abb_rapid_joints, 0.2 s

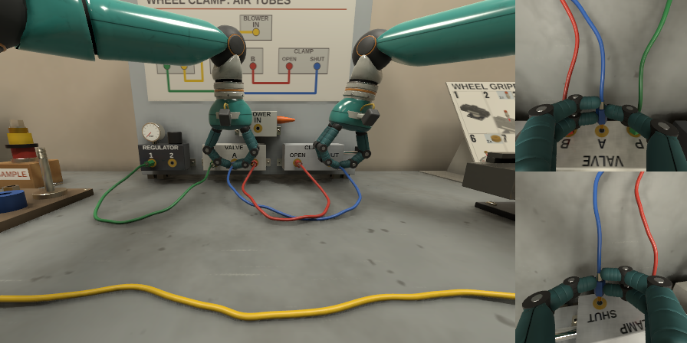R joints 102 56 -65 74 93 -83 -53, 636 -176 51, 11 18 -98, -7 98 18, 5, tips 0 -14 130, 12 7 130, -12 10 131. L joints 109 36 -67 66 81 -90 -40, 636 56 51, 14 -1 -99, 5 100 0, 5, tips 0 13 130, 12 -9 130, -12 -11 131. Torso joints 405. Base. Head 0 12. Camera 192 0 136, 98 0 -21, 0 -100 0
T_ROB_R: MoveAbsJ [101.8,55.9,-65.2,73.8,92.6,-82.6,-52.9], vmax, fine, tool0;
T_ROB_R: g_MoveTo 5.3;
T_ROB_R: Set_thumb [0.0,-14.1,130.2];
T_ROB_R: Set_index [11.5,7.1,130.4];
T_ROB_R: Set_middle [-11.5,9.6,130.8];
T_ROB_L: MoveAbsJ [108.8,35.9,-67.4,65.5,81.1,-90.0,-40.5], vmax, fine, tool0;
T_ROB_L: g_MoveTo 5.4;
T_ROB_L: Set_thumb [0.0,12.8,130.3];
T_ROB_L: Set_index [11.5,-8.6,130.3];
T_ROB_L: Set_middle [-11.5,-10.9,131.1];
Set_torso [404.6];
Set_base [0.0,0.0,0.0];
Set_head [0.1,12.0];

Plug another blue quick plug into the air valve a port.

T_ROB_R: MoveAbsJ [102.2,54.8,-65.2,71.8,92.4,-82.8,-53.9], vmax, fine, tool0;
T_ROB_R: g_MoveTo 0.0;
T_ROB_R: Set_thumb [0.0,2.4,118.6];
T_ROB_R: Set_index [11.5,-4.2,122.8];
T_ROB_R: Set_middle [-11.5,-5.3,122.7];
T_ROB_L: MoveAbsJ [109.1,35.1,-67.4,63.4,80.9,-89.7,-41.7], vmax, fine, tool0;
T_ROB_L: g_MoveTo 0.0;
T_ROB_L: Set_thumb [0.0,-4.1,118.3];
T_ROB_L: Set_index [11.5,3.4,122.3];
T_ROB_L: Set_middle [-11.5,4.2,122.1];
Set_base [-0.2,0.0,0.0];
